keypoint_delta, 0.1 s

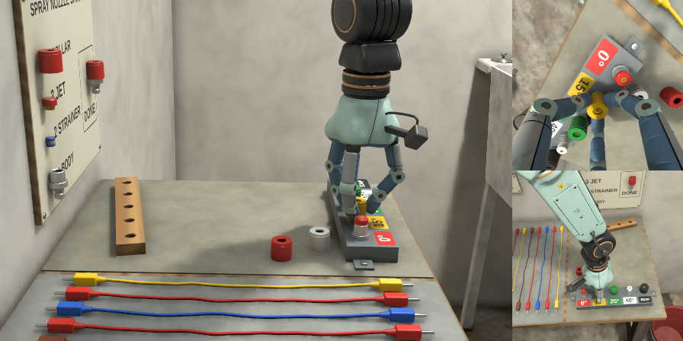R 140 325 805, 0 100 0, -100 0 -8, 19, tips 0 -17 145, 15 9 145, -17 10 145. Camera 373, 1 33 94, 100 -2 0

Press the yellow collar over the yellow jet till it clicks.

R500510500485500499515500501t500525485i468482476m530482478
